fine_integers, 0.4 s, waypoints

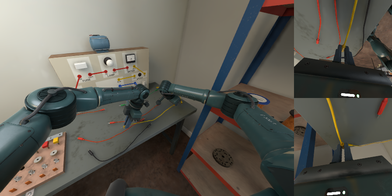R 590 -342 70, 22 -54 -81, 94 35 2, 9. L 485 1 69, -9 44 -89, -98 -22 -1, 10. Base. Head -14 35. Camera 115 -22 496, 79 -20 -57, -24 -97 0
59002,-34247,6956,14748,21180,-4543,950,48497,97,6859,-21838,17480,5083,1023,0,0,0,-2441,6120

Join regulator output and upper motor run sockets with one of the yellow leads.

56158,-27532,12528,11564,22637,-3043,24,47039,7296,12388,-17279,20740,3842,24,-1,2,0,-2465,6114
